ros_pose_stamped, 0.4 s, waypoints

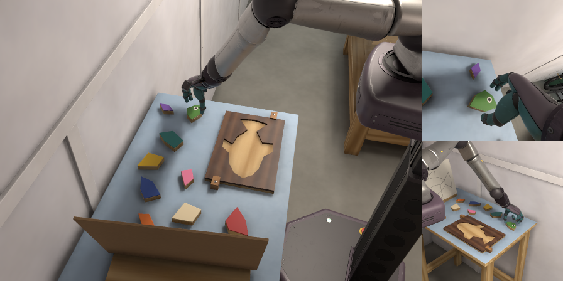R 639 -17 47, 0 0 -100, 85 -53 0, 66, tips 15 7 124, 24 87 126, 6 88 125, -10 40 66, -21 39 60. Base. Camera 204 923 909, 26 -66 -71, -92 -38 1
pose: {position: {x: 0.6391, y: -0.0166, z: 0.0467}, orientation: {x: -0.874, y: -0.486, z: 0.001, w: 0.001}}
gripper: {position: 0.0656}
thumb: {thumb_x: 0.0150, thumb_y: 0.0067, thumb_z: 0.1244}
index: {index_x: 0.0238, index_y: 0.0871, index_z: 0.1256}
middle: {middle_x: 0.0060, middle_y: 0.0875, middle_z: 0.1253}
ring: {ring_x: -0.0101, ring_y: 0.0402, ring_z: 0.0662}
little: {little_x: -0.0210, little_y: 0.0388, little_z: 0.0598}
base: {forward: 0.0000, left: 0.0000, turn_left: 0.000}

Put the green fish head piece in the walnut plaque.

pose: {position: {x: 0.6398, y: -0.0163, z: 0.0237}, orientation: {x: -0.873, y: -0.487, z: 0.001, w: 0.000}}
gripper: {position: 0.0395}
thumb: {thumb_x: 0.0151, thumb_y: 0.0200, thumb_z: 0.1244}
index: {index_x: 0.0238, index_y: 0.0744, index_z: 0.1256}
middle: {middle_x: 0.0059, middle_y: 0.0731, middle_z: 0.1254}
ring: {ring_x: -0.0100, ring_y: 0.0402, ring_z: 0.0666}
little: {little_x: -0.0210, little_y: 0.0398, little_z: 0.0598}
base: {forward: 0.0000, left: -0.0002, turn_left: 0.000}
